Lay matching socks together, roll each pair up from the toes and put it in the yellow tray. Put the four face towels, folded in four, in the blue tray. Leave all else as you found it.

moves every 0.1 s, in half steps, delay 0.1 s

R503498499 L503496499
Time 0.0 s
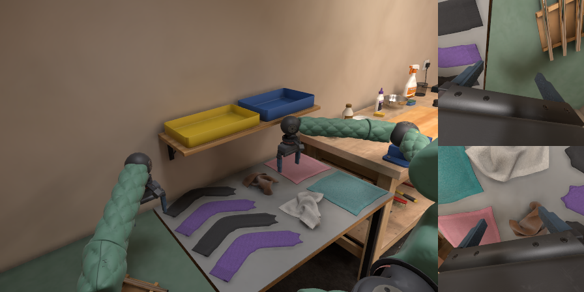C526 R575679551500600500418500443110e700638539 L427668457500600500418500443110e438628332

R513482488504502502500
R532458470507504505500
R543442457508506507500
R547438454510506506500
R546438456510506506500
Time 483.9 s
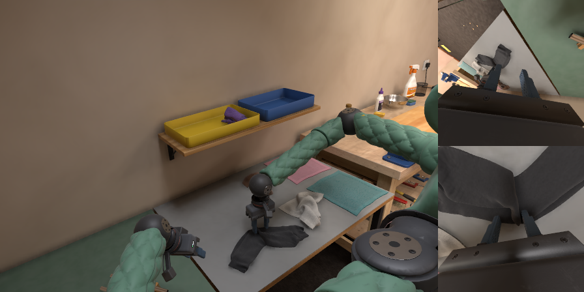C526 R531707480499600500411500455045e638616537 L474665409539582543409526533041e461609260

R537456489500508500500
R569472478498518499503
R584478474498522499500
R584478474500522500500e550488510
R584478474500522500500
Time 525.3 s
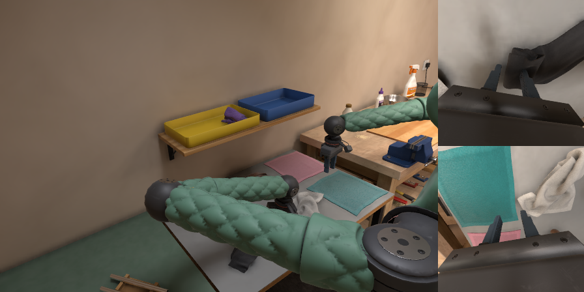C526 R618676536500600500423500436040e742600522 L547711477483598499402483490041e459615410

L494502498501500498491
L494502498500500496500
L495502496500500494495
L495502496
L494504498502500496494e496504494
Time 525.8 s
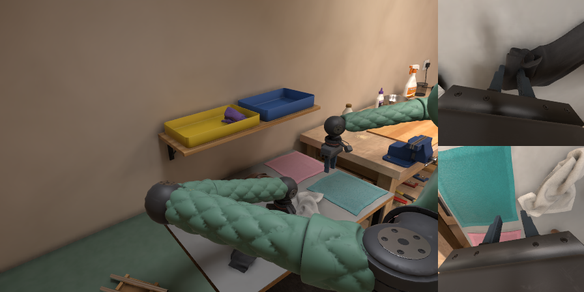C526 R618676536500600500423500436040e742600522 L546712477484599499402484490028e458616408

L493504497502500496500e498504495
L493504495500500496495
L495504496500500496500
L494504498502500496495
L493504497502500496500
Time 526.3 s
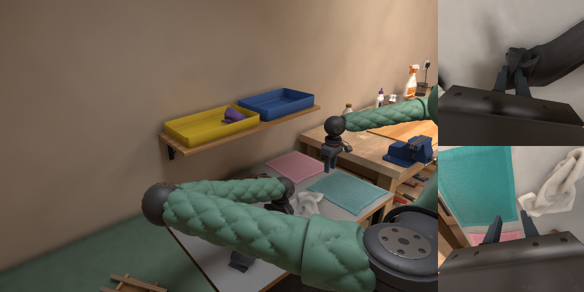C526 R618676536500600500423500436040e742600522 L545712477487599499401487490018e457616406

L493504497502500496495
L493504497500500496500
L493506495500500496495
L493506495501500498495
hold
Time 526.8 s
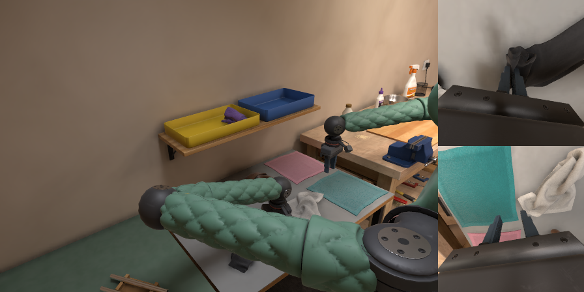C526 R618676536500600500423500436040e742600522 L543711477490599499401490490008e455616404

L495506496
hold
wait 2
L495498496502496490500
L491490494504490480500
L490484494504486474500
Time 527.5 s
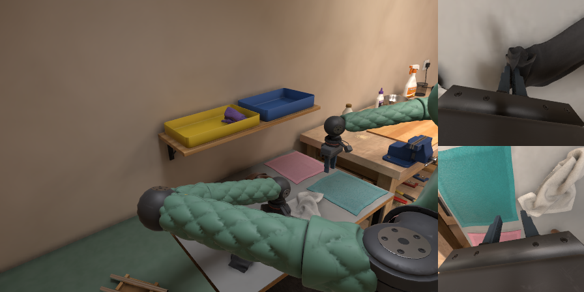C526 R618676536500600500423500436040e742600522 L543711477492600500401492489007e454617401

L492478493504486474500
L494476493506488474500
L493476495506488474500e479516446
L488480493507486473500e479518440
L482482491509486473500e481518436
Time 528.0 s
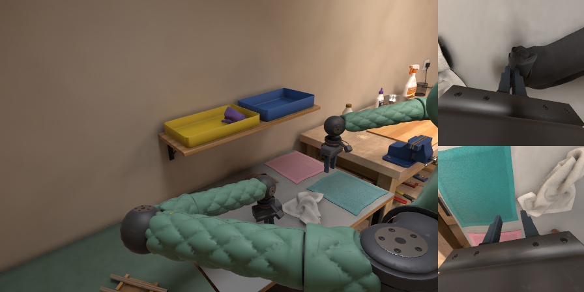C526 R618676536500600500423500436040e742600522 L540706476515599504404515477007e447620386

L480482490509486473500
L480482490509486473500
L480484490508486475500
L480484492510486476500
L480490490512488477500
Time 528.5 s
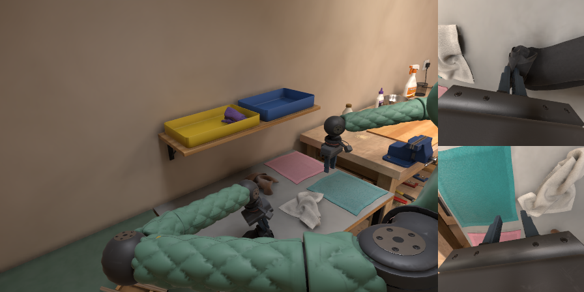C526 R618676536500600500423500436040e743600522 L535702474536592514414539467007e442624367

L479498489512488477500
L477502488512488477500
L475502488511488479500
L477500488511488479500
L477500488511488479500
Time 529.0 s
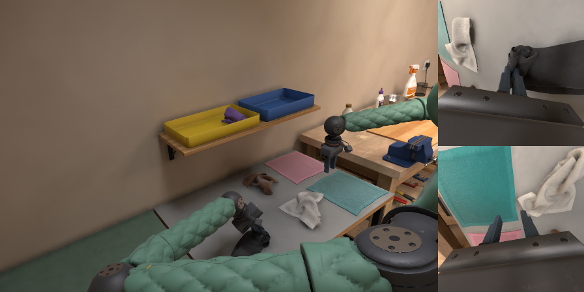C526 R618676536500600500423500436040e743600522 L529702472552581528428559463006e440631349

L477506488512488481500
L477510488512488481500e505524457
L479512489512490481500e504522458
L477512488511490483500
L482512491509492489500
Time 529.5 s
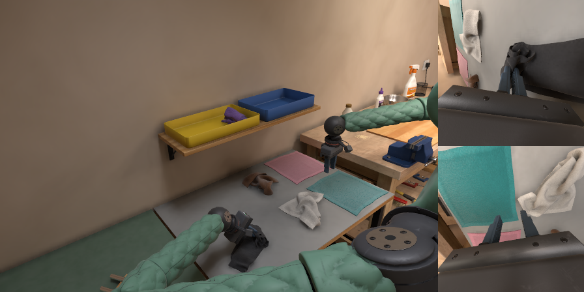C526 R618676536500600500423500436040e743600522 L523704469561567541444574463006e440636335

L484512491506494491490
L486510492506496491500
L486510492505496493500
L490506494
hold
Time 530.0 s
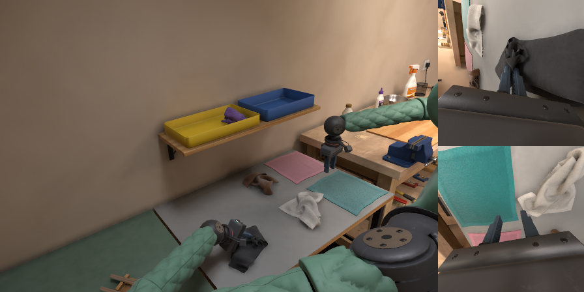C526 R618676536500600500423500436040e742600522 L519707468565559548452581465006e441640327

hold
hold
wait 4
L503496499501500498500
hold
L503498499
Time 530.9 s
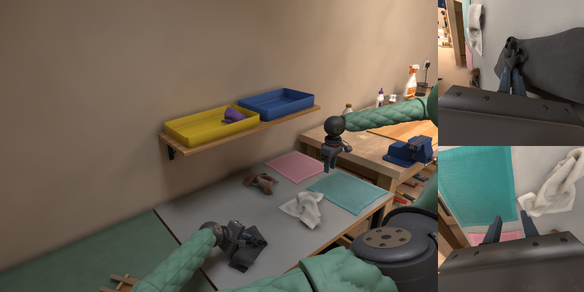C526 R618676536500600500423500436040e742600522 L518708467565559549453581465006e442640326

hold
hold
L501496498500500500510
L503492499
L504492500
L504492502500500500507
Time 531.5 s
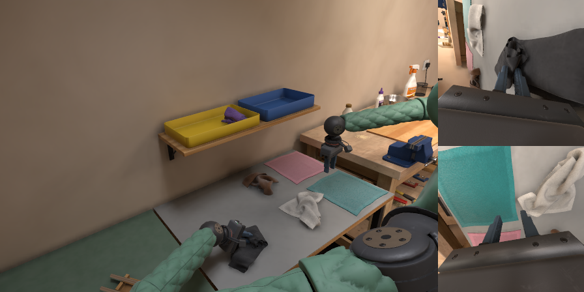C526 R618676536500600500423500436040e742600522 L519707468565559549453581465016e442640327

L504492502
L502492501
L494492493
L484492485499500502500
L480492481498500504500
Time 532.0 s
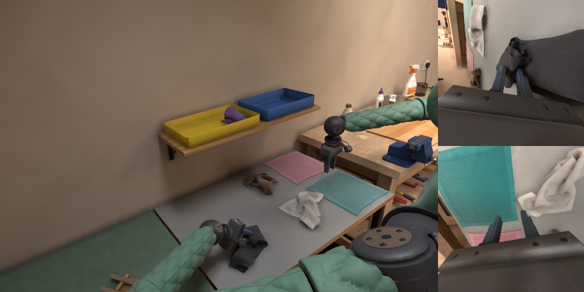C526 R618676536500600500423500436040e742600522 L518706467565559548453581465023e441640327

L479492483498500504503
L479492483
L481492484497500503505
L492484493491500511500
L504476502485500522500e488462540
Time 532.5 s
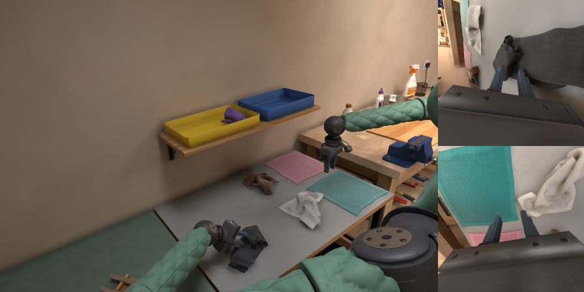C526 R618676536500600500423500436040e742600522 L513704463563562547450578463028e441637321

L511472505481500525500e487458553
L511472505481500525505e490464556
L509472506481500527500e491468559
L510472506481500527500e493466566
L516480509481502527500
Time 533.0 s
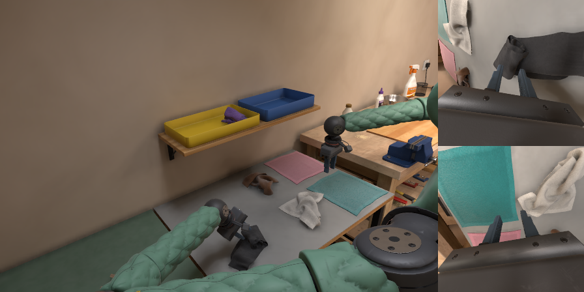C526 R618676536500600500423500436040e742600522 L515697465546582535435558451033e439627332

L521492511480506528504
L525498512480508528500
L525498512482506529500
L524496514482506529500
L523496513480508528504
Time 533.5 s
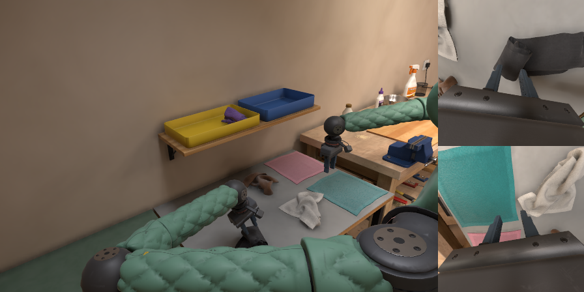C526 R618676536500600500423500436040e742600522 L521696469524595518421530447037e439620353

L523496512480508528500
L523494512482506527500e524472605
L513496505489504517500
hold
L498498495499500502500
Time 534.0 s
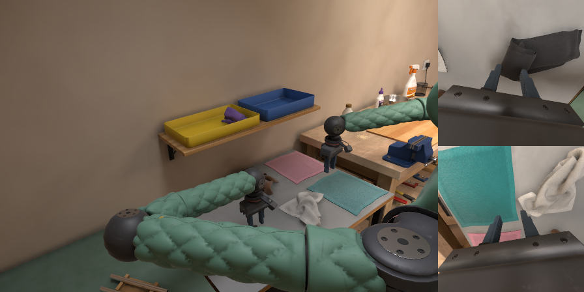C526 R618677536500600500423500436040e742600522 L526696472505600503414506449041e443614376

hold
hold
L507512505495508511500
L515526510489516521503
L521532513487518527500
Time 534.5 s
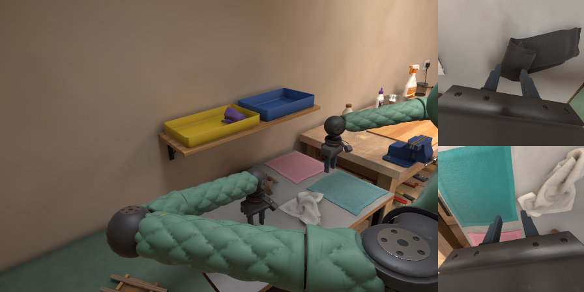C526 R619676536500600500423500436040e743600522 L527698472499600501412500452041e444613379

L517532511487518527500
L509530506491512516500
L503526497
L498526495
L497526497e506514511
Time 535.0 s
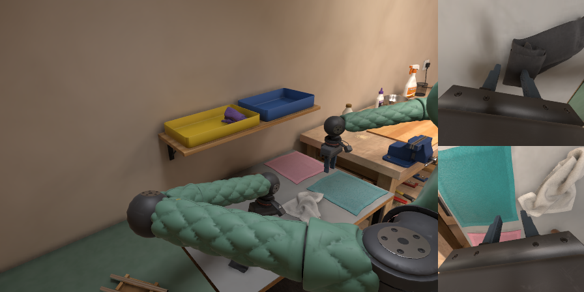C526 R618676536500600500423500436040e742600522 L529706474485599494409483462044e450614395

L499526497
L501524498502500501495
L499514497
L495504496501500498489
L494504493
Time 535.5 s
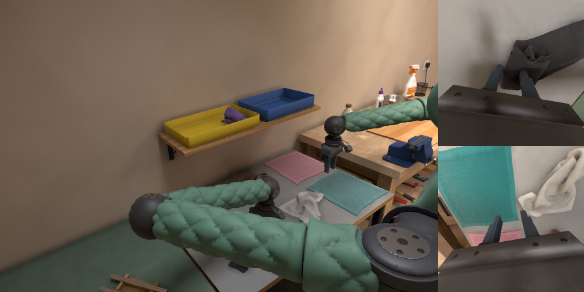C526 R619676536500600500423500436040e742600522 L529711475484598494409483462034e451617396

L496506494502500496495
L496504494502500494500
L496504494502500494494
L494506493
L496506494502500496495
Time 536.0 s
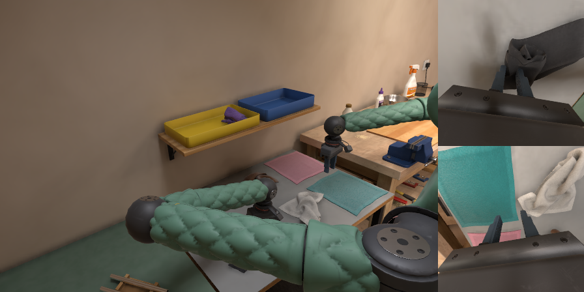C526 R618676536500600500423500436040e742600522 L528711474486599495409485462023e450617393

L495506496
L495506496502500494494
L494506493
L492506493502500496495
L494506493502500496500
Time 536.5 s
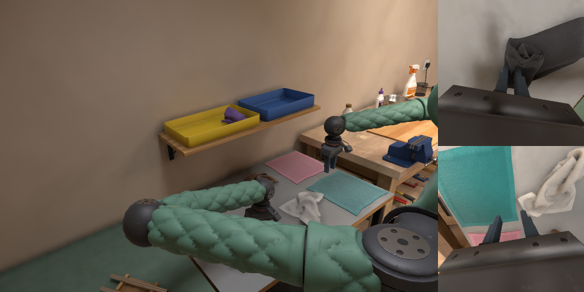C526 R618676536500600500423500436040e742600522 L526711473488599496408488462009e448617390

L494506493
L494506493
L494506493501500498495
hold
hold
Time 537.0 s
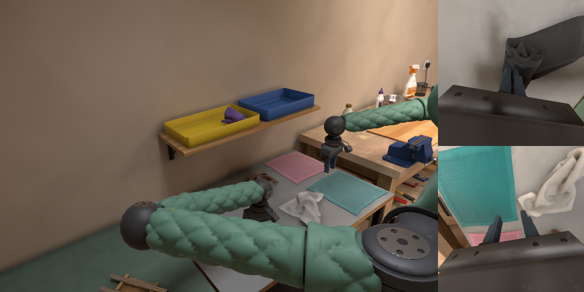C526 R618676536500600500423500436040e742600522 L525711473490599496408490462004e448618388

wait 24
L501500498500500500511
L504492500500500500525
L509490499498500504500
L513490501498500506513
L514490503497500507500
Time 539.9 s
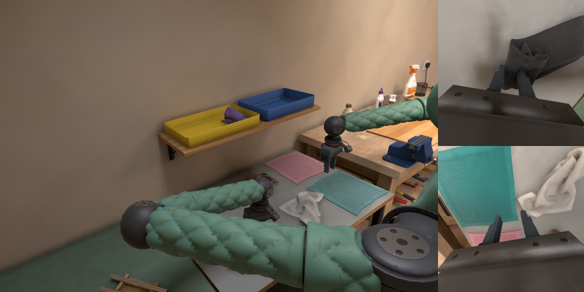C526 R618676536500600500423500436040e742600522 L526710473489599496408488462029e448617389

L514490503496500509513
L514490503496500509500
L512492503496500509500
L506502500497500507500e517498533
L503514499498500506500
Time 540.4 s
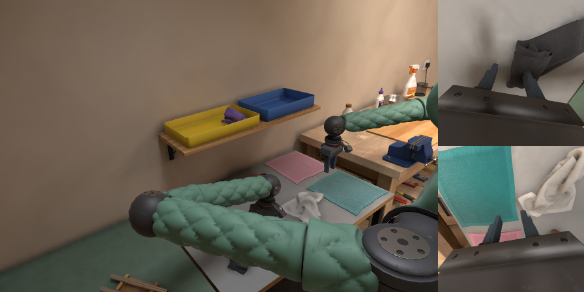C526 R618676536500600500423500436040e742600522 L530708475481598492410480462055e451615397

L501520498498500506500
L499520497498500506494
L497512497498500506500
L495504496499500502494
L494504493
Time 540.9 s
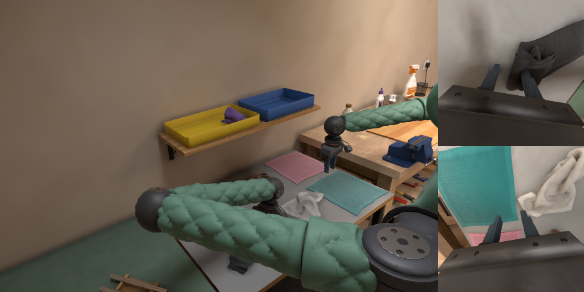C526 R618676536500600500423500436040e742600522 L530712475476597490411474463049e454616401

L491502494499500502494
L491504494
L493502495501500503494
L491502494
L493502495500500500495
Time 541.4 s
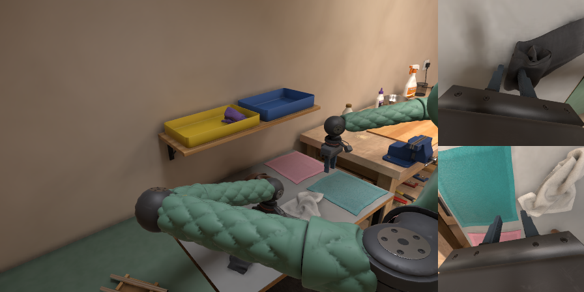C526 R618676536500600500423500436040e742600522 L529712474475596490411473463032e454616401

L493502495501500498500
L495502496502500494496
L493502495503500493500
L494504493503500493495
L494504493502500494500
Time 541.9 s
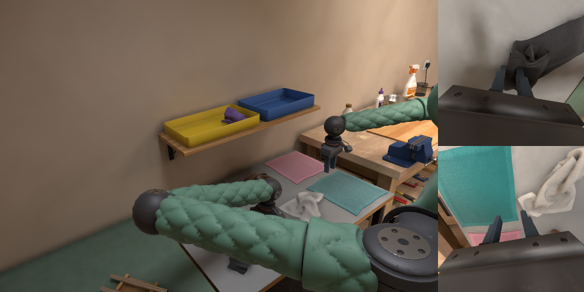C526 R618676536500600500423500436040e742600522 L527712474477597491411475463024e452616398

L493504495502500494495
L493504495503500493500
L494506493503500493496
L494506493503500493500
L494506493503500493495
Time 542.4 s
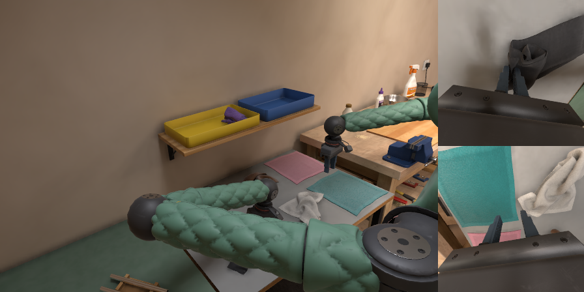C526 R618676536500600500423500436040e742600522 L526712473481598493410480462011e450617394

L494506493502500494495
L494506493502500494500
hold
hold
hold
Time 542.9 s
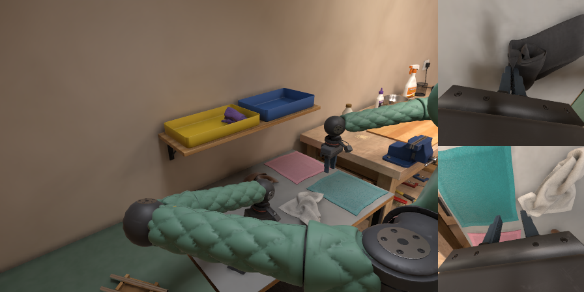C526 R618676536500600500423500436040e742600522 L525711473486599494409484462005e449617390

L496496494506492490500e490504477
L493486491510486480500
L493480486512484475500
L494476487512486475500
L496472490514486476500
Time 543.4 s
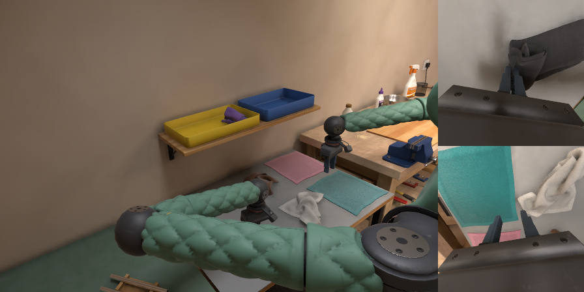C526 R618676536500600500423500436040e742600522 L524709472497600499411497454005e445618381

L495472491514484476500
L491474485516484476500
L487478478516484476500
L486480475518484477500
L486480477518484477500e488508417
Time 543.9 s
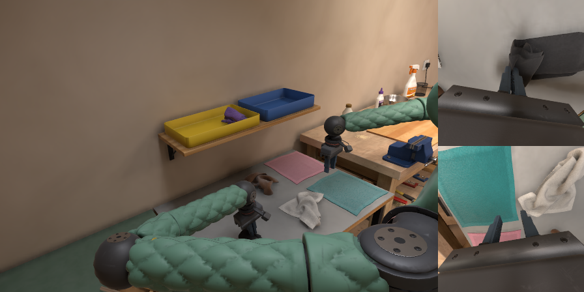C526 R618676536500600500423500436040e743600522 L522703468517598513420522444004e440621361

L486480475518484477500
L486482477518486477500
L485490474519486480500
L485498474518486482500
L485502472518486482500
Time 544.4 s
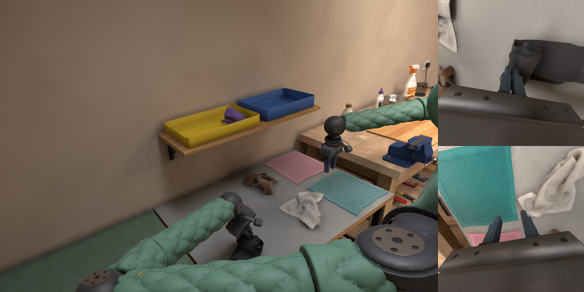C526 R618676536500600500423500436040e743600522 L518699463533589532435546439004e438623338

L483502472518486482500
L483502472519486484500
L483502472519486484500
L485506472518486483500
L485512472517486485500
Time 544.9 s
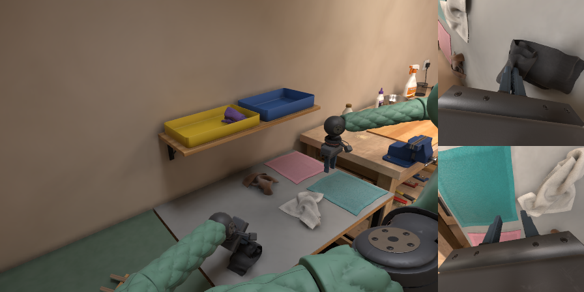C526 R618676536500600500423500436040e743600522 L514700456540576551451565441004e440627317

L485514474518488488500
L485514474517490490500
L487514478515492491500
L489514480509492493500
L490514483509494495500
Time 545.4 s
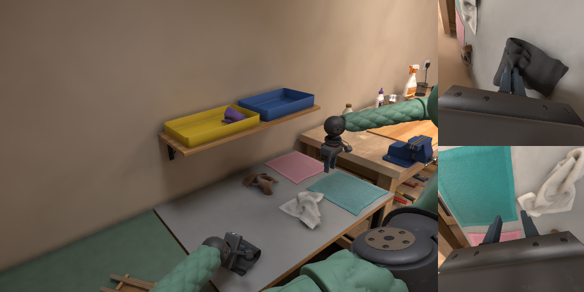C526 R618676536500600500423500436040e742600522 L510704449542563565465578447004e443628302

L490514481508494497500
L496506488
hold
hold
hold
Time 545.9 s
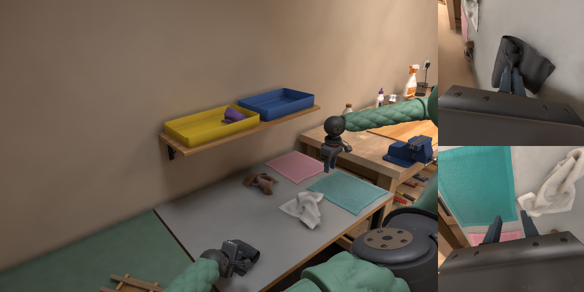C526 R618676536500600500423500436040e742600522 L507707446541559570469581450004e445628297

L501498498501500498500
hold
L497498490
L493498480
L490498477
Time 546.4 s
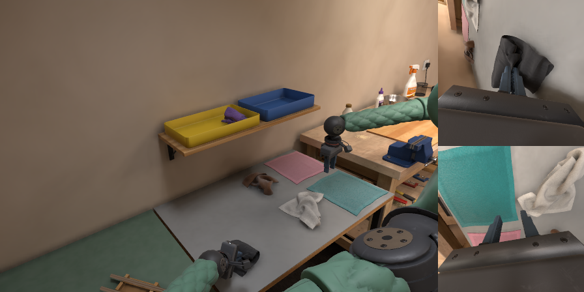C526 R618676536500600500423500436040e742600522 L507707445542558570470581450004e445628296

L492496477500500500505
L496494488e500494500
L499494497500500500511e496494509
L503492503
L503492503500500500508
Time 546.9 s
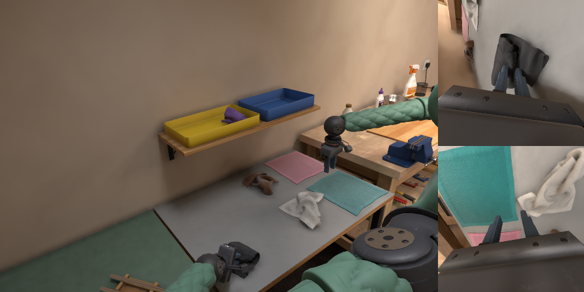C526 R618676536500600500423500436040e742600522 L505706442542558570470581450015e446625293

L504492502
hold
L497492490499500502500
L491492479497500501503
L487492473497500501500
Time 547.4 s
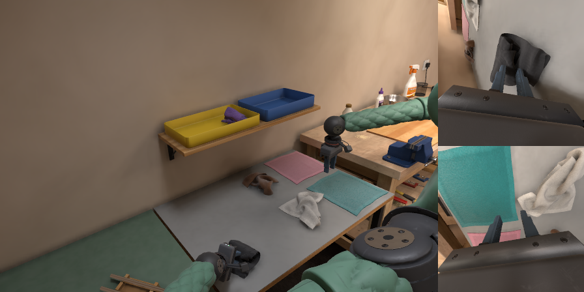C526 R618676536500600500423500436040e742600522 L504705441541559570470581450026e446625292

L487494473497500501500
L487492473497500503500
L488490476497502503507
L496482490488502508500
L503472503478502513506
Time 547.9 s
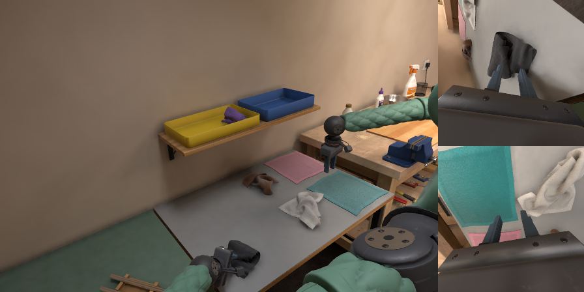C526 R618676536500600500423500436040e742600522 L501703434541562567468578447033e448621285

L508466512474502517500
L509466510472500517506
L509466510472500517500
L507466509474502517511
L508478512474504517500
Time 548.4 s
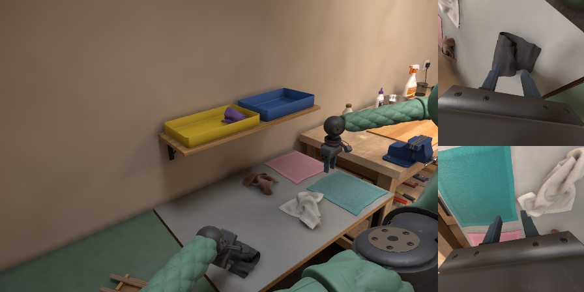C526 R618676536500600500423500436040e742600522 L502695437531581549457558431055e445620293

L507490514475504518511e477496583
L508496516475504518500
L508496516474504517511
L509496515474504517500
L509496515475506518511
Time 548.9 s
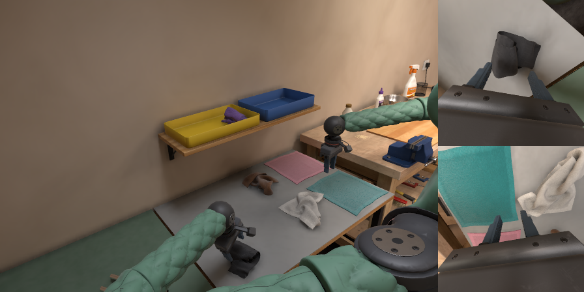C526 R618676536500600500423500436040e742600522 L504693441518594528447533422078e440619312

L508496516475506518500
L509496515475504518511
L509494515474504517500
L506494513476504516500
L503496508485504511500
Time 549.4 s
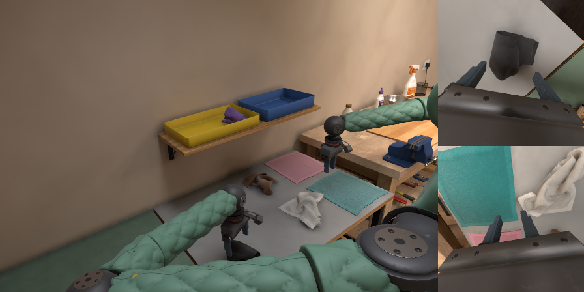C526 R618676536500600500423500436040e742600522 L506693446504600505441506420100e437618335

hold
hold
hold
hold
hold
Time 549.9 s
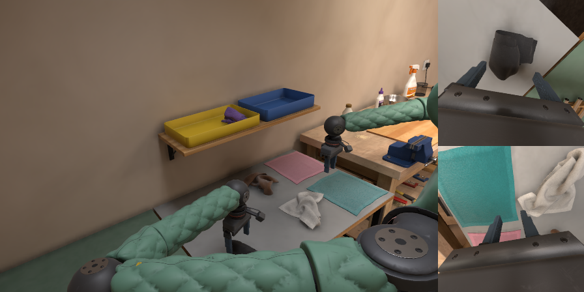C526 R618676536500600500423500436040e743600522 L506692446500600501439500420100e438617342

hold
L498500499
hold
hold
hold
L513510510494502504486
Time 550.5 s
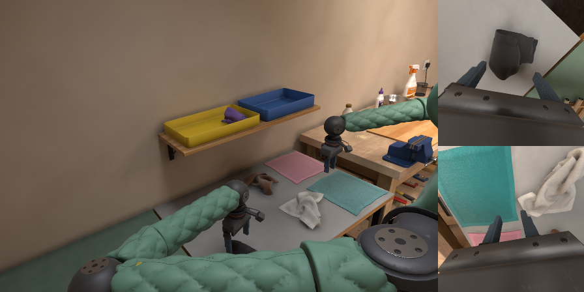C526 R618676536500600500423500436040e743600522 L506693447500600501439500420100e438617342

L523524522487502510471e507508585
L530532532484504513500e510510603
L528530531486506514471e515510601
L528528527487506512500e518512594
L525528523487504510500
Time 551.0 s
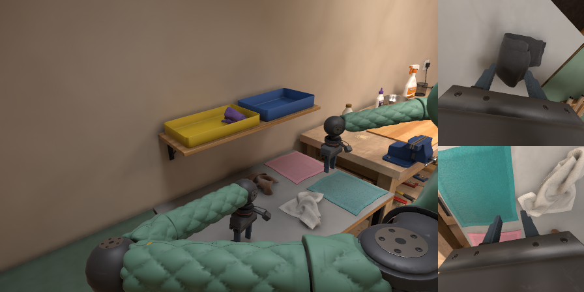C526 R618677536500600500423500436040e742600522 L511699453492599491438488423057e440619360

L516526513491502507500
L506528502494500504500
L499526497
L499526497499500502500
L501528498498500504500
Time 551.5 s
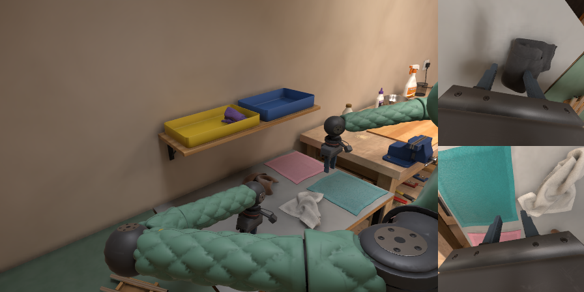C526 R618676536500600500423500436040e742600522 L515707456486598483437478425057e443622373

L501526498498500504494
L499516497
L496506494500500500488
L495506491
L495508491501500498494
